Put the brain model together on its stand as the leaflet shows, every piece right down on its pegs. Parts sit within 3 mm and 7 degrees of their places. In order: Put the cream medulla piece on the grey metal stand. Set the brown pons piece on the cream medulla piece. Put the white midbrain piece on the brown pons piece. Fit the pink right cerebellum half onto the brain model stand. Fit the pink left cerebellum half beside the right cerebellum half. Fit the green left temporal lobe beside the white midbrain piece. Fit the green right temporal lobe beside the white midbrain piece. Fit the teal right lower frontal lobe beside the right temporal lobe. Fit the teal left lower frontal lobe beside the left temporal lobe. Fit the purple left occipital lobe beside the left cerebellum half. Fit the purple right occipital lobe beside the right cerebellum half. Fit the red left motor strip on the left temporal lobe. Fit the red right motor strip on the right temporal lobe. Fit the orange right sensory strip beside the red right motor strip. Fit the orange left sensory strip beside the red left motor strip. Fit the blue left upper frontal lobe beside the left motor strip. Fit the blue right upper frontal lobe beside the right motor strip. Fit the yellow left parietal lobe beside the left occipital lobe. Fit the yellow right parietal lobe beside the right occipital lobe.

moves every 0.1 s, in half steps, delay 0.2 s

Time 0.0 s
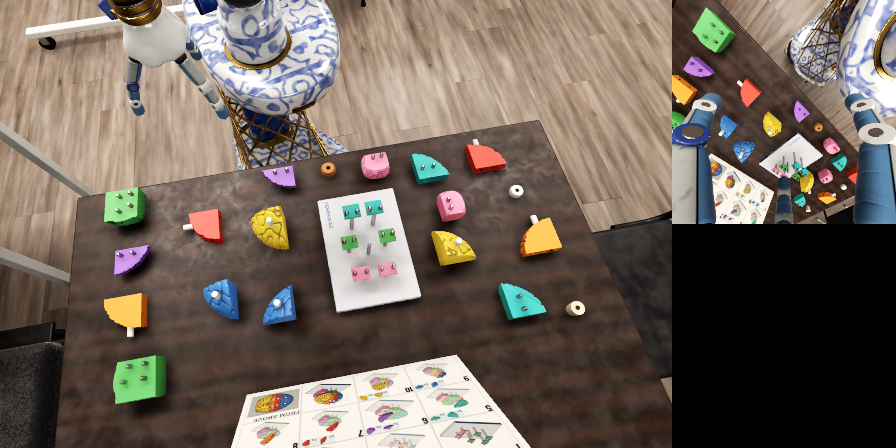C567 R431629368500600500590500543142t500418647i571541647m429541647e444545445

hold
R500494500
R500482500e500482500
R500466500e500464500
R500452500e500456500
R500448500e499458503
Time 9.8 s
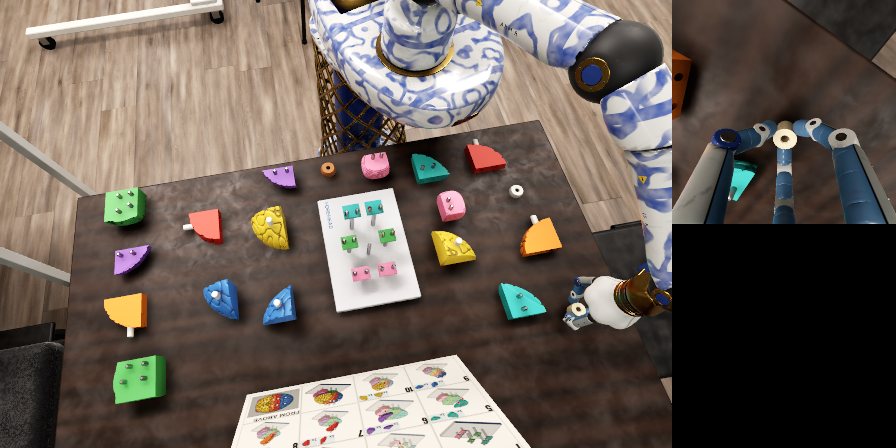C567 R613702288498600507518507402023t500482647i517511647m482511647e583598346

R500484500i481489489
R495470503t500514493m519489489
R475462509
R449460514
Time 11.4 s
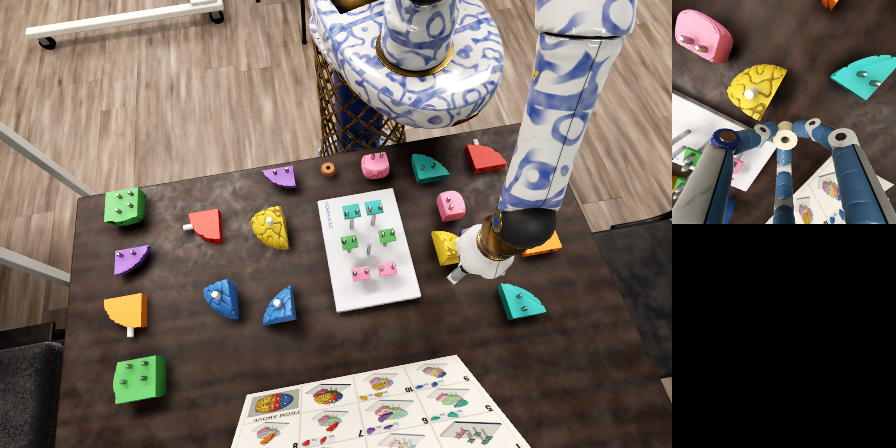C567 R551681306499600506518506402020t500484646i516509646m483510646e552554354

R384478531i480490489m519490489
R397486529
R417508523
R436528519
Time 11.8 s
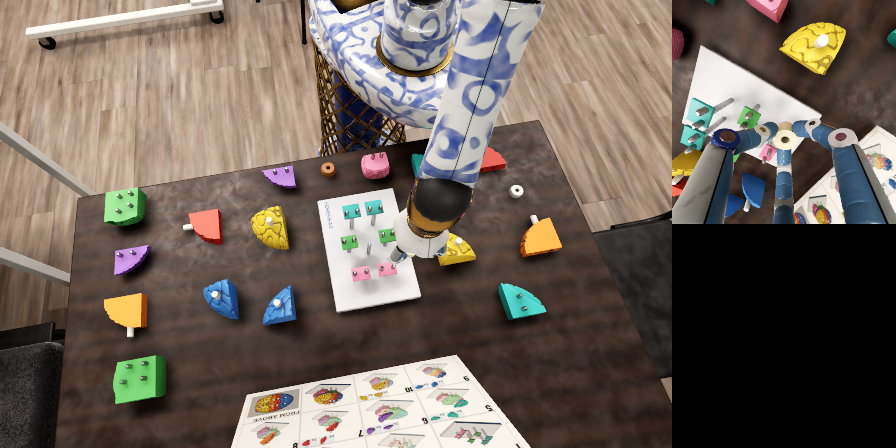C567 R525676314499600506518506402020t500484646i516510646m483510646e538548358

R459532510
R477522505
R492510503
R498504501
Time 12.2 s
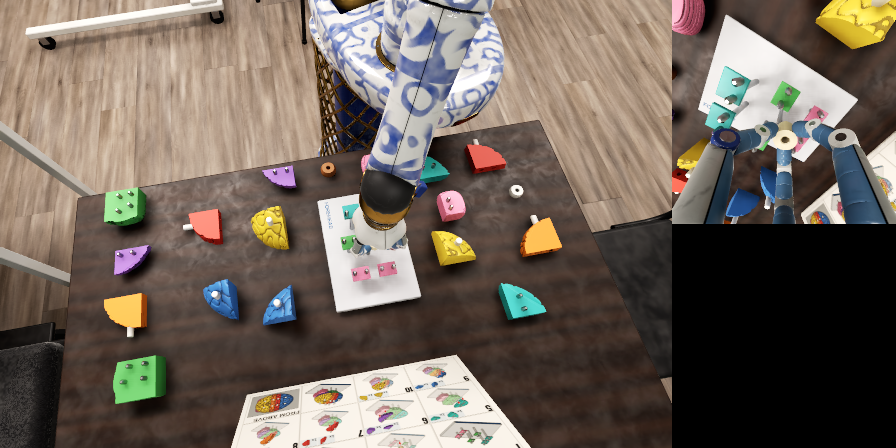C567 R511680318499600507518507402020t500484646i516510646m483510646e530550356

hold
hold
hold
R498504504
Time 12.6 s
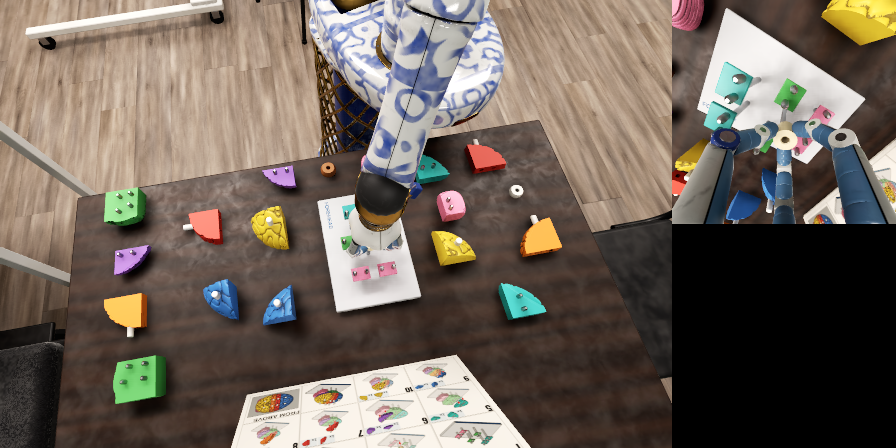C567 R509681319499600507518507402020t500484646i516510646m483510646e529550356

R497510507501502502500
R497514507
R499518503
R500522500
R500526500
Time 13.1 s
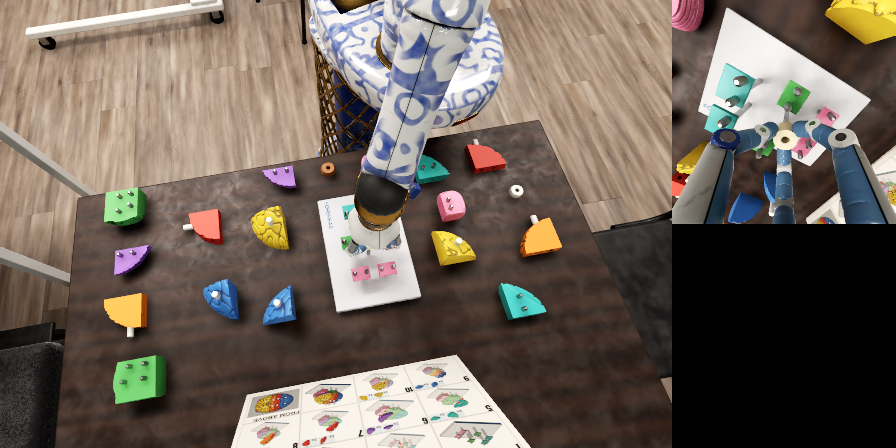C567 R509683320498600507517508402020t500484646i516510646m483510646e529551355

R500532500
R500538500
R500542500
R500542500
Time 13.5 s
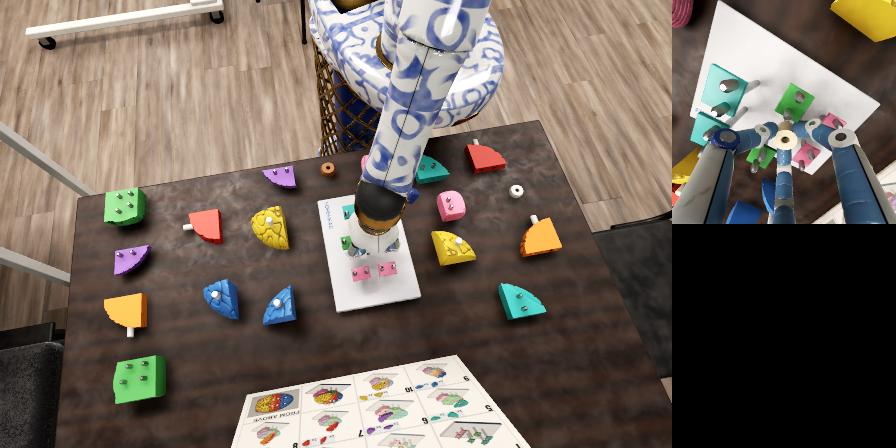C567 R509689320498600507517508402020t500484646i516510646m484510646e528555351

R500532500
R500522500m520491488
R500512500
hold
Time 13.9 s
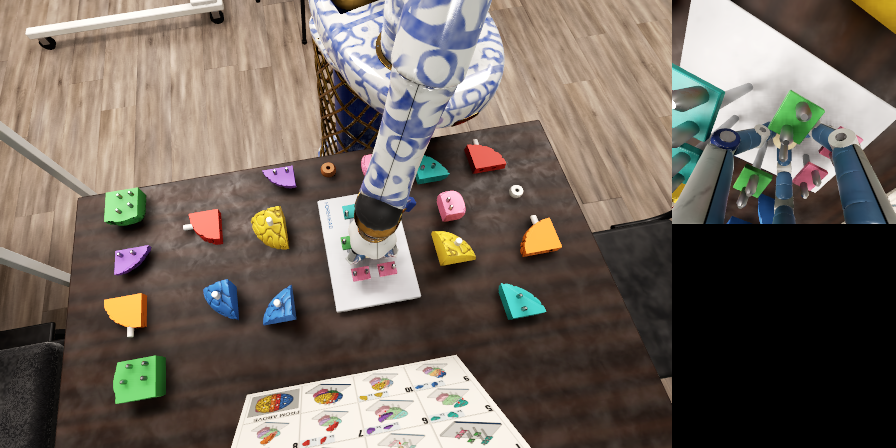C567 R509697320498600507517508402020t500484646i516510646m484510646e527561347

R500504500
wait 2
Rt500507497i489495495m510495496
Rt500499500i499500500m501500500
Ri501500500m499500500
Rt500499500i501501500m499501500
Rt500498500i502501500m499501500
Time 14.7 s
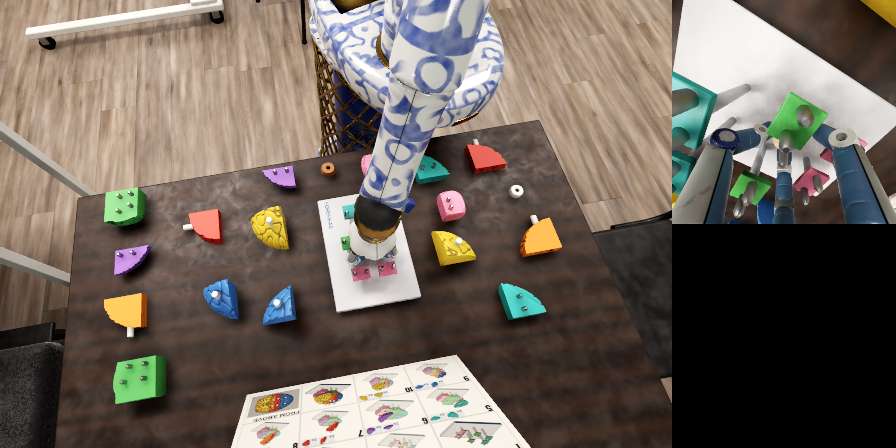C567 R509698320498600507517507402022t500483646i517510646m483510646e526562346

Rm498501500
R500500500t500498500
Rt500497500
R500494500t500497500
R500482500i501501500
R500462500t500498500
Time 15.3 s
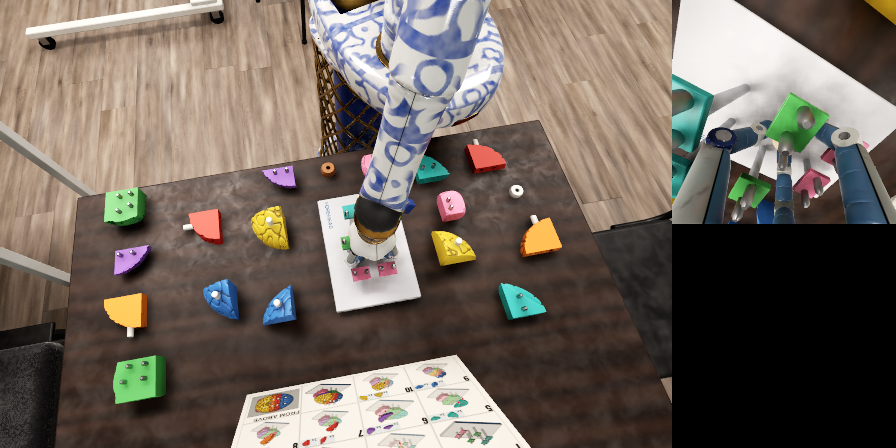C567 R509699320498600507517507402027t500480646i519511646m480511646e526562346

R501440502502500499500
R501420504t500497501m500500501
R499412503
R500418500
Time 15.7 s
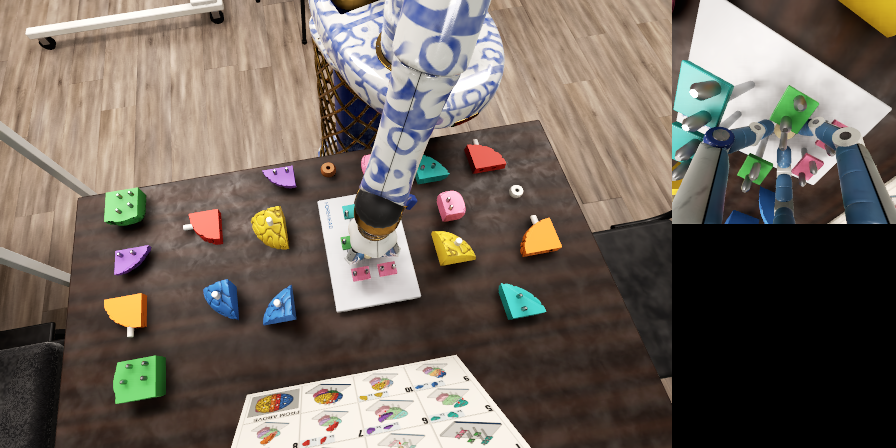C567 R509691320498600507517508402030t500477646i520512646m480512646e528557350

R500432500
R500450500
R500468500
R499484498
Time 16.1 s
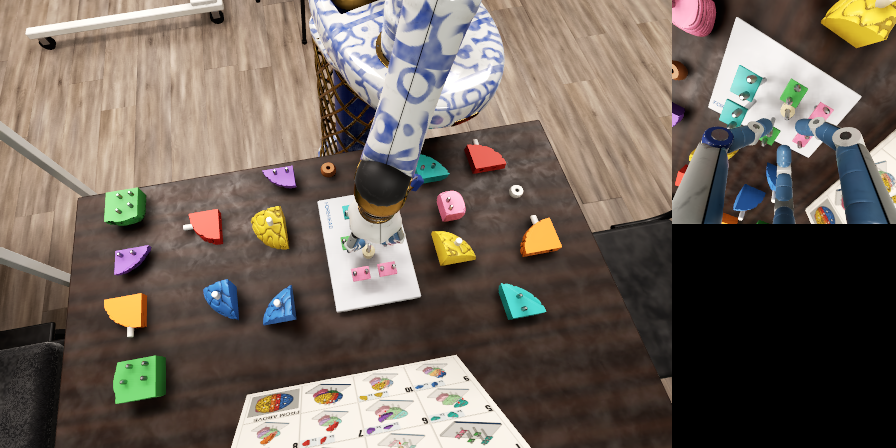C567 R509674320499600507517507402031t500476647i520512646m480512647e530546360

R499494498
R500498500
hold
hold
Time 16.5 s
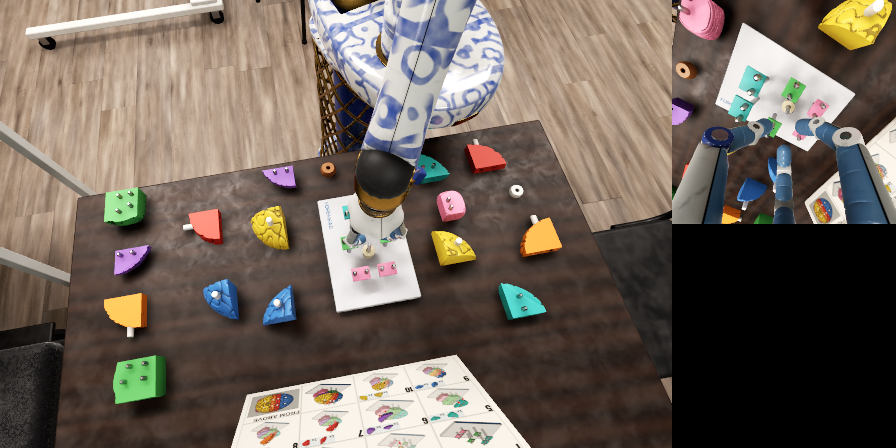C567 R509670320499600508517508402031t500476647i520512646m480512647e531544363

B496501500
B485502500
B470502500
B456503500
B448504499
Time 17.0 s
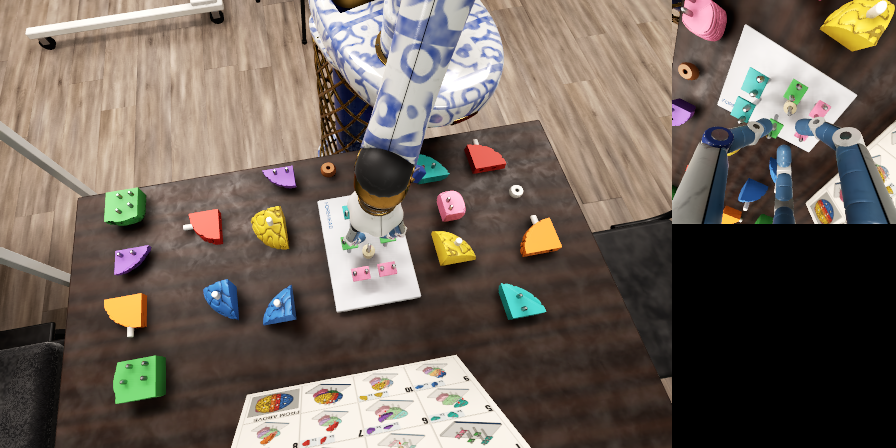C567 R509670322498600508517508402031t500476647i520512646m480512647e530544365

B447504499
B451504500
B461503500
B475502500
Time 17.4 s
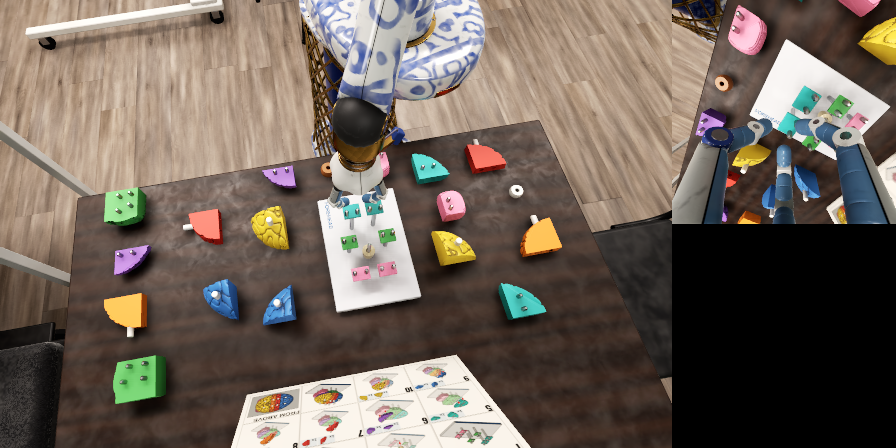C567 R501670342498600508517508402031t500476647i520512646m480512647e522544384

hold
hold
hold
hold
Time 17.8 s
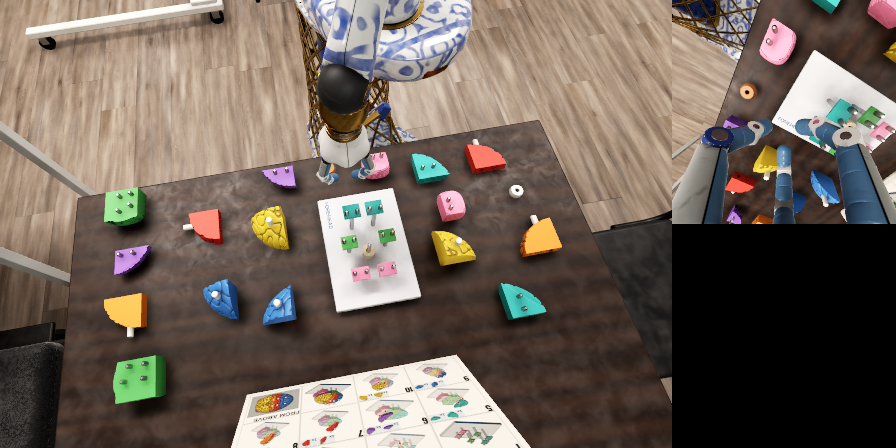C567 R497670352499600507517508402031t500476647i520512646m480512647e518544395

hold
hold
hold
hold
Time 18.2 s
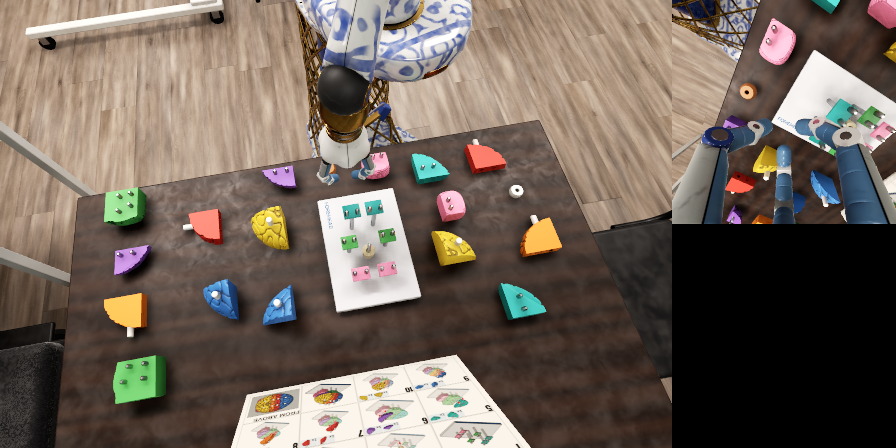C567 R497670352499600508517508402031t500476647i520512646m480512647e518544395

R500486500t500496500i504502501m496502500
R498472504t500490500i509505501m491505500
R491468523t500488500i511506500m489506500
R481476541
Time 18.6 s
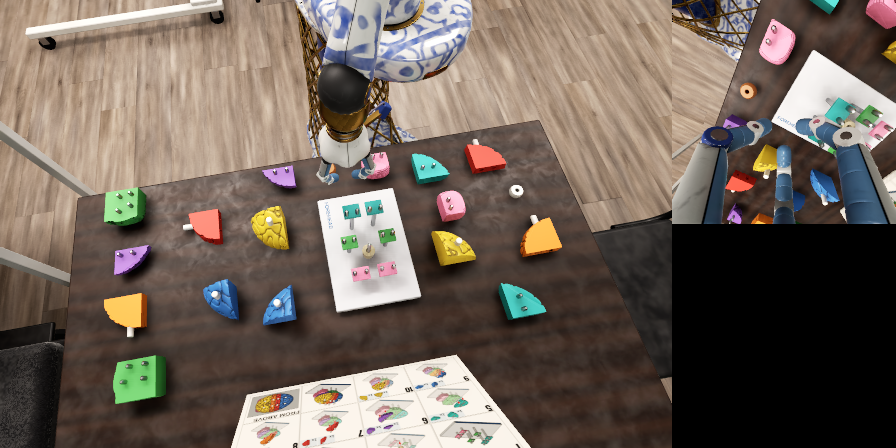C567 R497667352499600508517508402037t500473647i523513647m477513647e519543397

R470492560
R464510572500500500500
R470538563
R478564546500500500500
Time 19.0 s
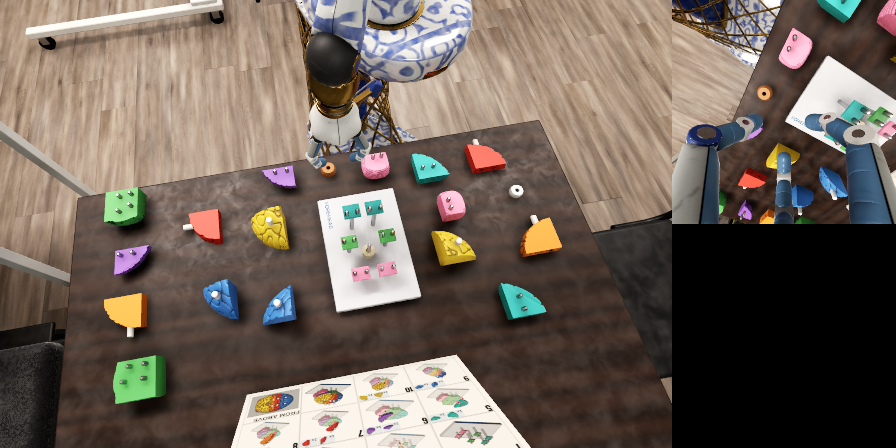C567 R492665362499600507517507402055t500464647i531518646m469518647e517539403

R486590526
R492602517
R495594511
R496576508
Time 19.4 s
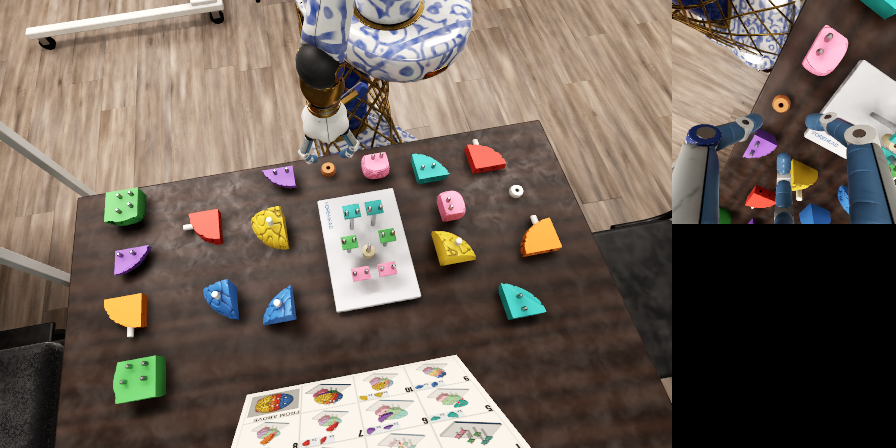C567 R488680371499600507517507402056t500464647i531518646m469518647e511543398

R496550505
R498530504
R499514503
hold
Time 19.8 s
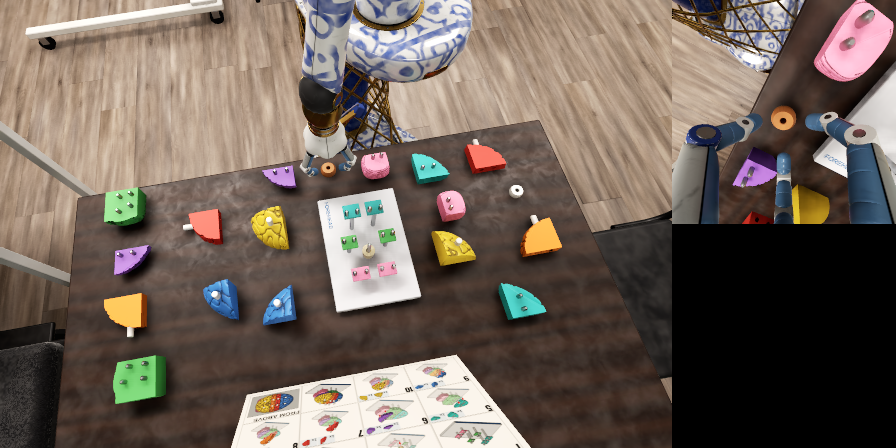C567 R487694373499600507517508402056t500464647i531518646m469518647e505553387

hold
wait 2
R502508503
R504518507
R503526505
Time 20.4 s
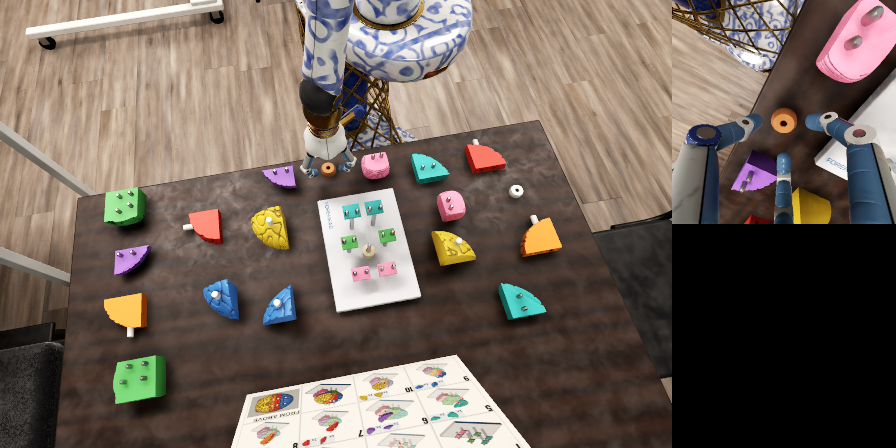C567 R487695373499600507517507402056t500464647i531518646m469518647e503555386

R502530503
R501526502
R500518500
R500510500
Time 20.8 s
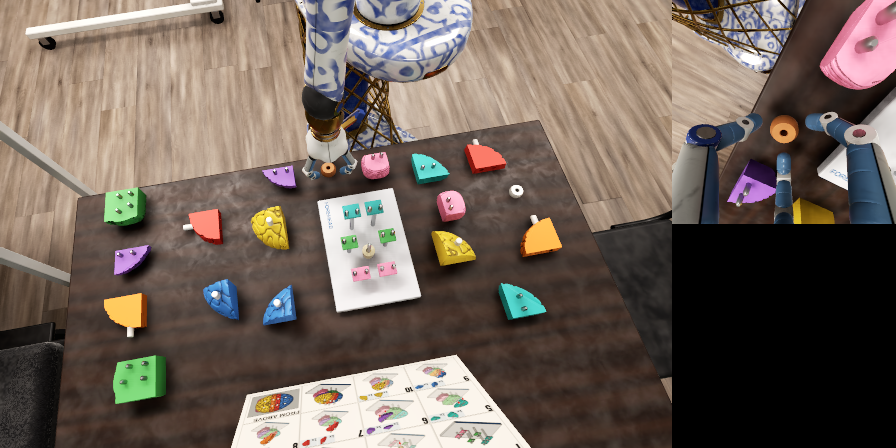C567 R488701374499600507517507402056t500464647i531518646m469518647e502559383

hold
hold
hold
Rt500506500i496498500m505497500
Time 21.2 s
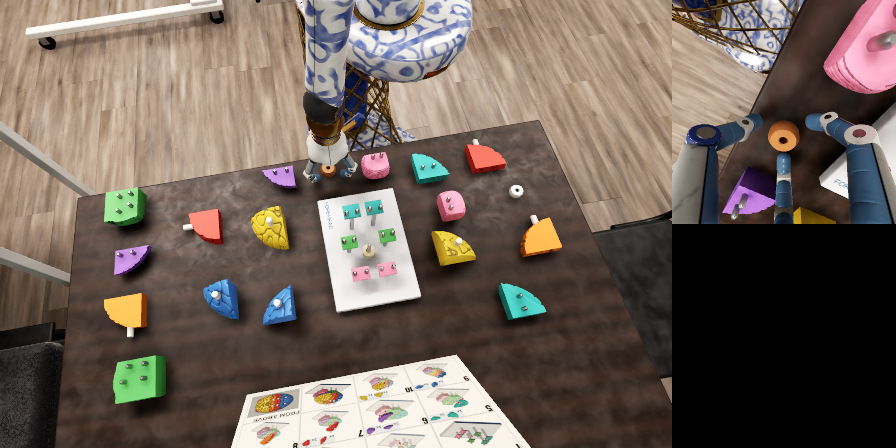C567 R488703374499600507517507402056t500464647i531518646m469518647e501561382

hold
Rt500506500i496498500
Rt500506500i496498500m505497500
Rt500506500i496498500m505497500
Rt500506500i496498500m505497500
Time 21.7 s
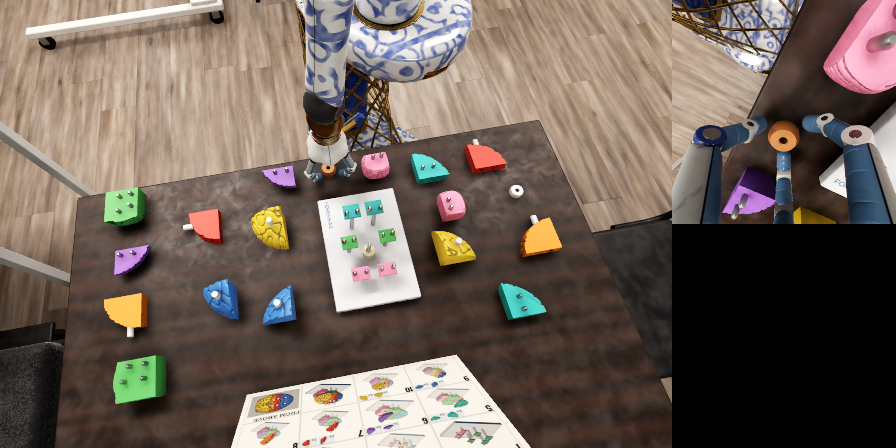C567 R488703374499600507517507402045t500471647i527516646m474515647e501561382

Rt500506500i496498500m505497500
Rt500506500i496498501m505497500
Rt500500499i496498500m500500499
Ri496497500
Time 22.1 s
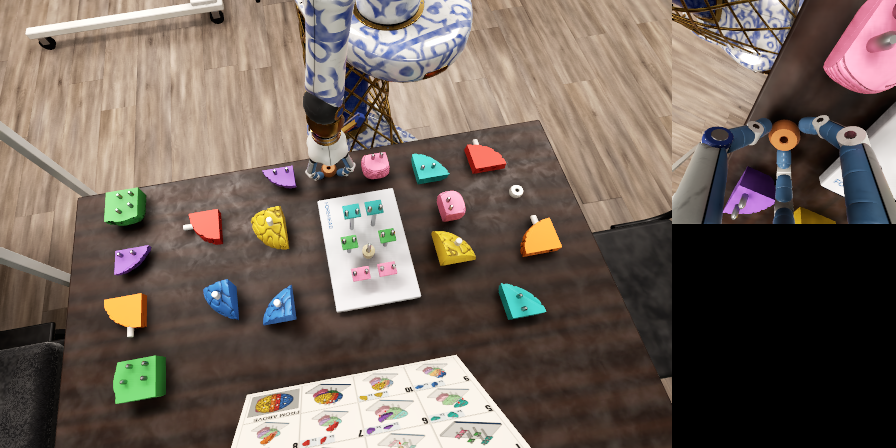C567 R488703374499600507517507402035t500476647i523514646m478513647e501561382

Rt500503499i499499499m503498499
Rt500511497i492495497m511493496
Rt500516495i487493494m518490493
Ri485492493m517489492
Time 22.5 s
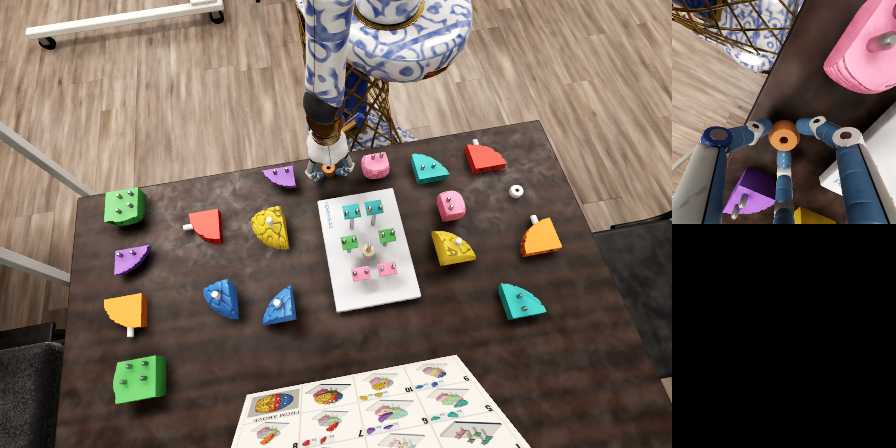C567 R488703374499600507517507402033t500476647i521512647m478513647e501561382

R500492500
R500478500m515488492
R504462488
R512450468
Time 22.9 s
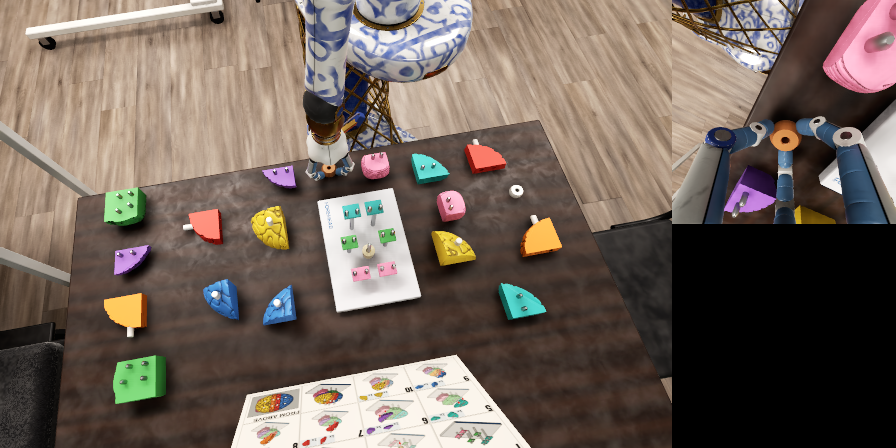C567 R488702374499600507517507402030t500479647i521512646m480514647e501560382

R523438444
R531424427t500514494i484491492m517487491
R534418420t500516493i482490491m519485490
R533420419t500517492i480489489m521484488
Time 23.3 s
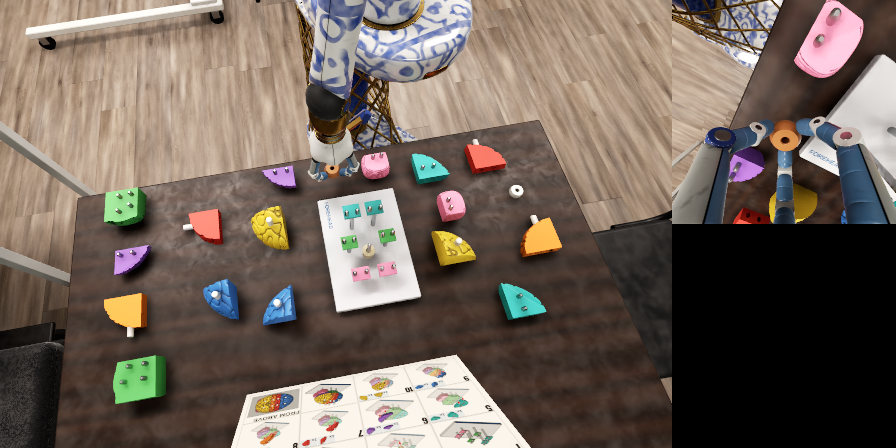C567 R491690365499600507517507402030t500479647i521512646m479513647e508553386

R534432418
R534452418i481489490
R536470409m521485488
R539482400
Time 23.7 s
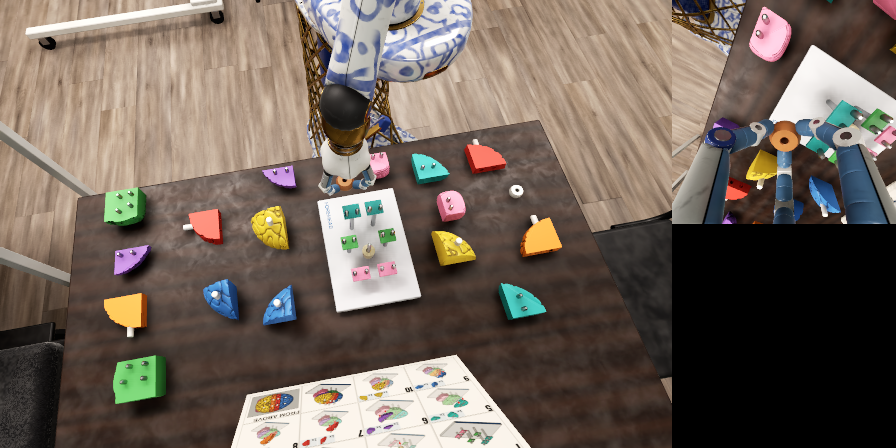C567 R498675348498600507517507402030t500479647i520512646m479513647e518548390

R542496400
R535510412
R527528432
R518544455
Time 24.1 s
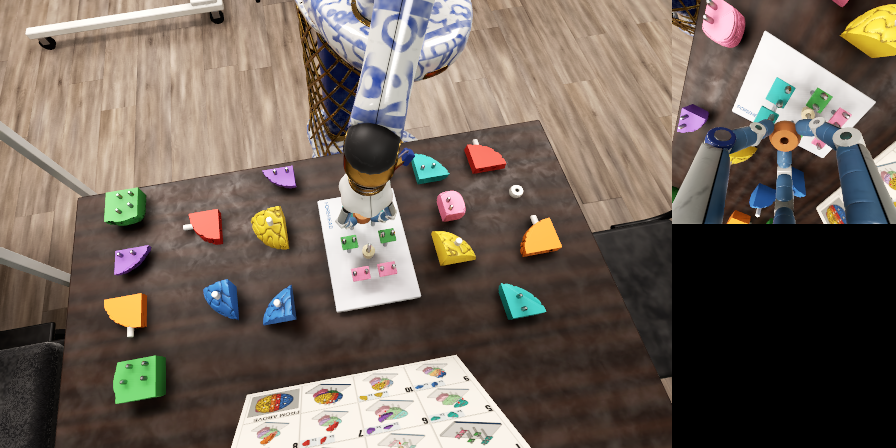C567 R507672325498600508517508402030t500479647i520512646m479513647e524557381

R511546473
R504536488
R501520497
R500508500t500513495i487493495m515488493
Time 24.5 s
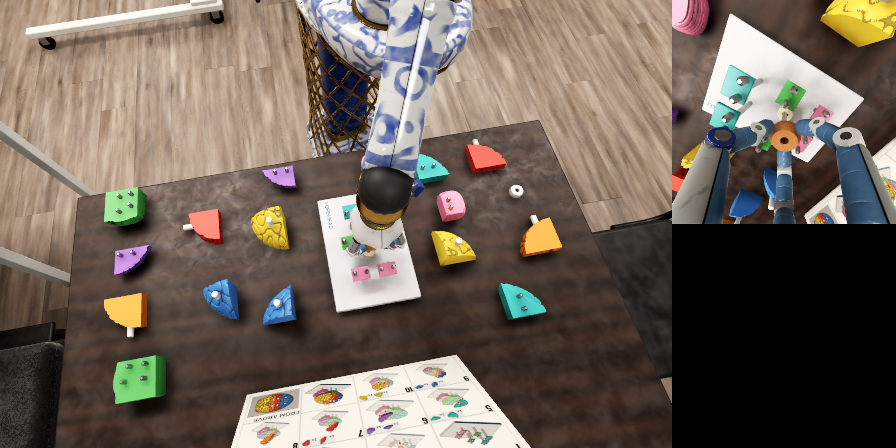C567 R509680318498600508517508402030t500479647i520512646m479513647e525565376

hold
Rm516488492
Ri487492494
hold
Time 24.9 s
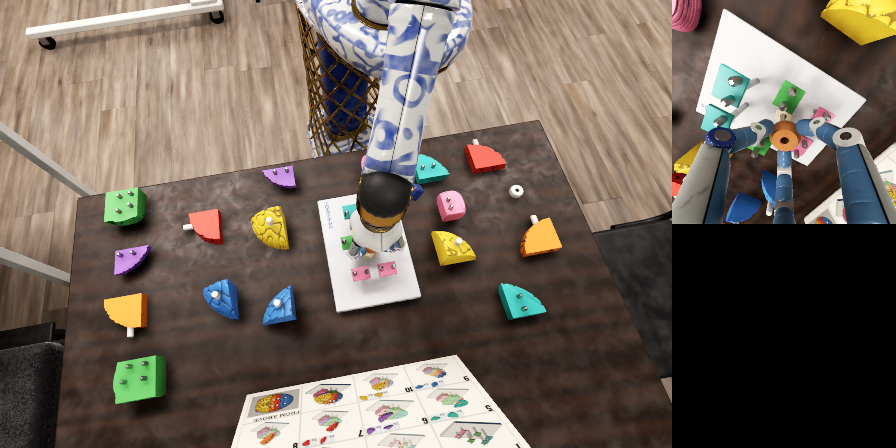C567 R510682318498600507517507402030t500478647i520513646m479513647e525567374

hold
R496504505
R494510509499498498500
R496512508
R498514504
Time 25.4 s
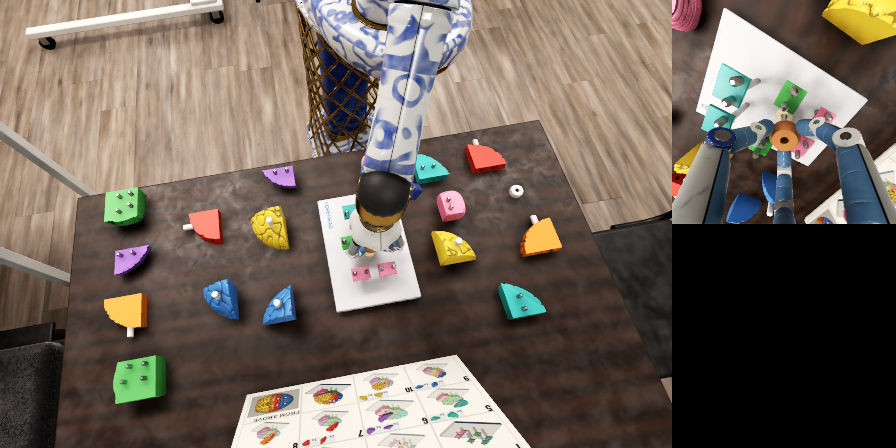C567 R509683319499600507517507402030t500478647i520512646m479513647e525567375

R500518500
R500522500
R500530500
R500534500
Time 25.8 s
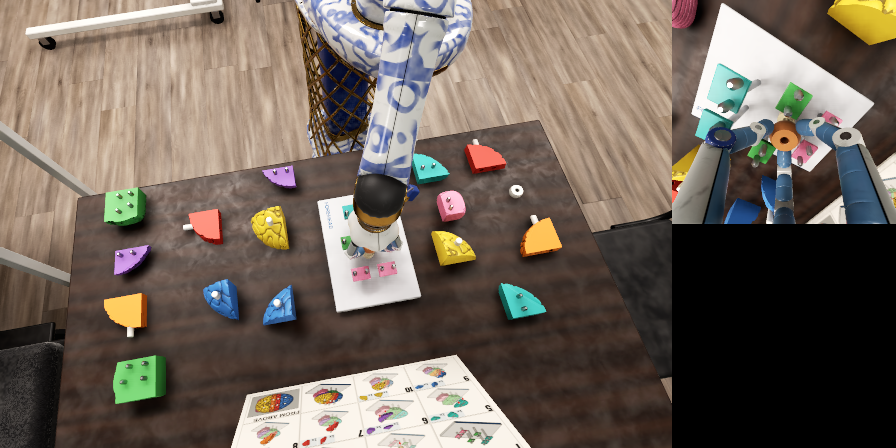C567 R509686320499600507518507402030t500478647i520512646m479513647e524568374

R500530500
R500520500
R500510500500500500500
Rt499514493i486492493m516487491
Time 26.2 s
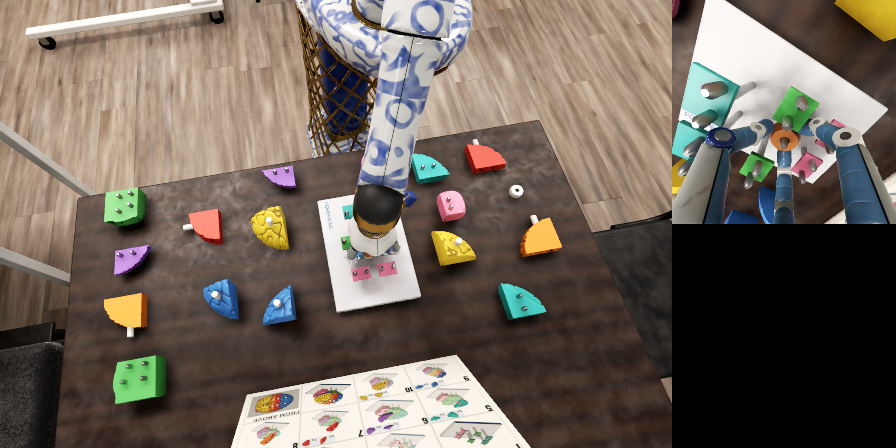C567 R509693320499600507518507402030t500478647i520512646m479513647e523572371

Rt499516493i484491492m518486490
Rt499517492i482490491m520485489
Rt499518491i481489490m521485488
hold
R500504500t499518492
hold
Rt499514494i486492493m516488492
Rt500505498i495497498m506496498
Rt500499500i501500500m499500500
Rt500499500i501501500m499501500
Rt500498500i501501500m498501500
Rt500498500i502501500m498501500
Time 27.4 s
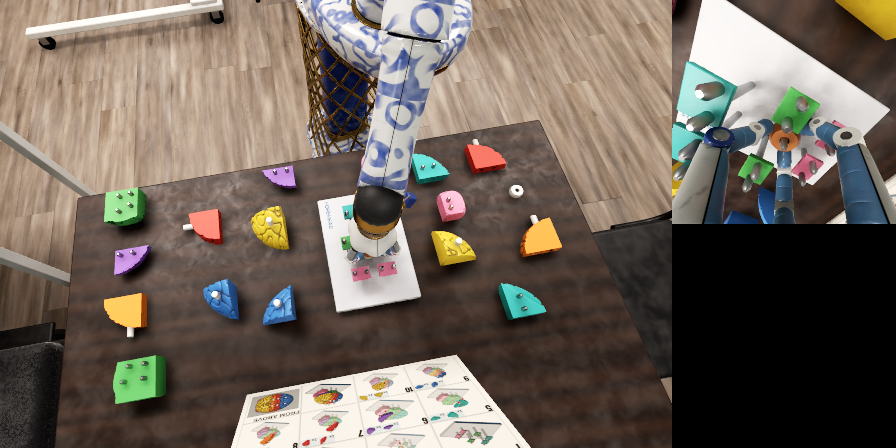C567 R509693320499600507518507402032t500477647i521512646m479513647e523573371

Rt500494500i504502500m496502500
Rt500494500i504502500
R499500503500500500500t500494500i502501501m498501500
R499500503t500494500
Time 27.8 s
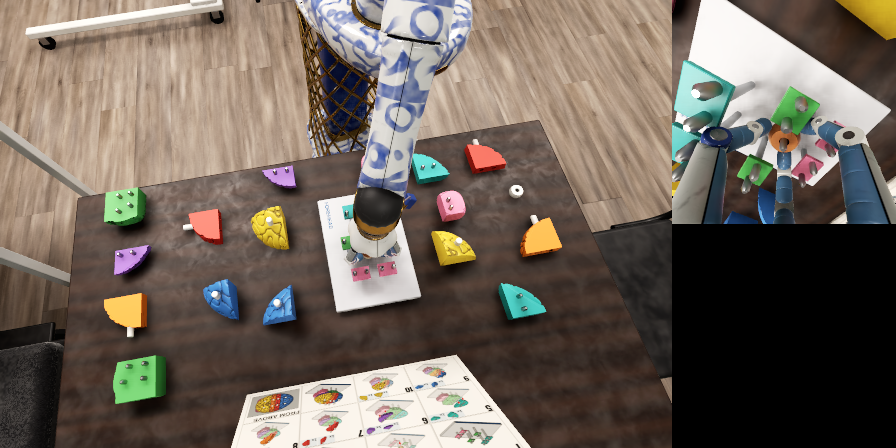C567 R509694319499600507518507402037t500475647i523513646m476514647e523573371

R499498503
R501486504t500495500
R499468506
R499438503
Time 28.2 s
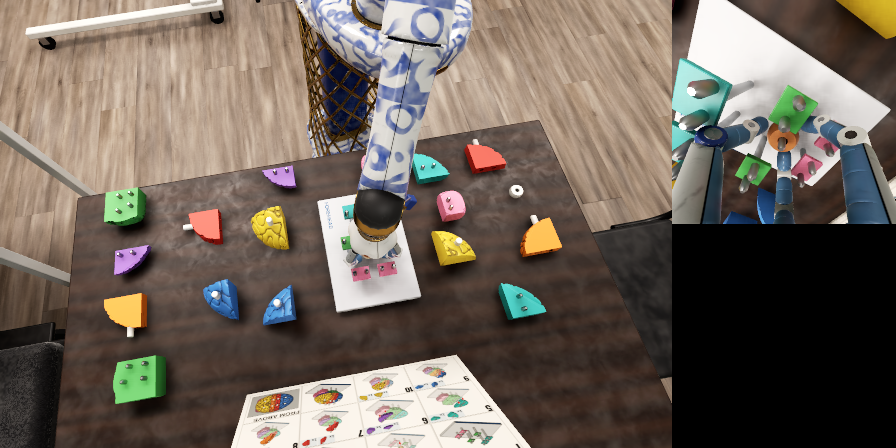C567 R509694319499600508518508402043t500471646i525515647m474515647e524573371

R503414501t500502500i500500499
R511410505t500503500
R521418510t500503500
R544440519t500502500i501500500
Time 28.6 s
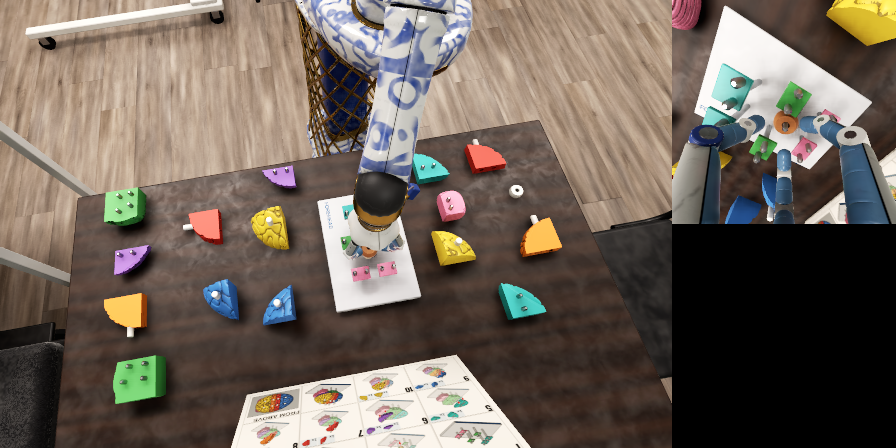C567 R509682320499600507518507402045t500467646i525515647m474515647e524565375

R565466529500500500500e540466531
R584498536
R596522540499500498500
R604536544497500499500
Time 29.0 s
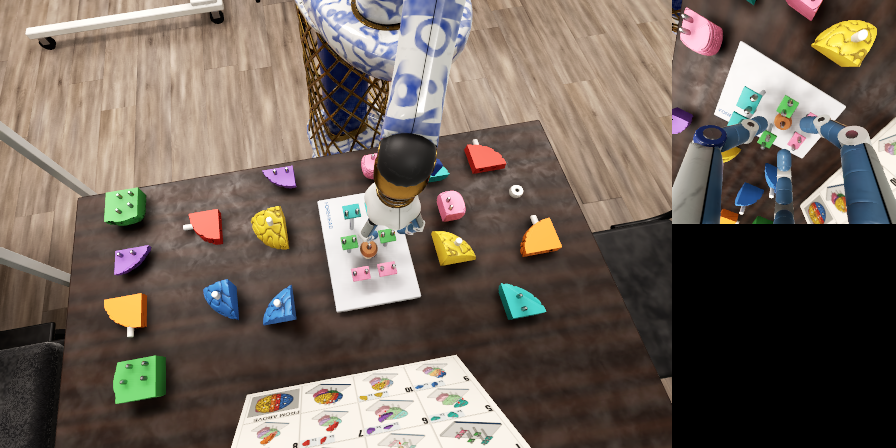C567 R518669324499600506518506402043t500470646i525514646m474515647e529556383

R608538548497500499500
R611540549
R611540549499500498500
R611540549497500499500
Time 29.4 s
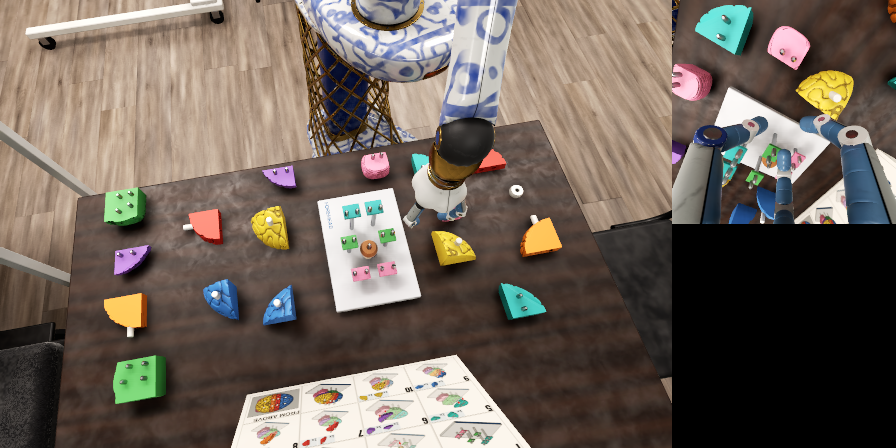C567 R539675333499600504518504402043t500471646i526514646m474515647e540554387

R611540549497500499500
R611540549496500498500
R610538547
R606538548
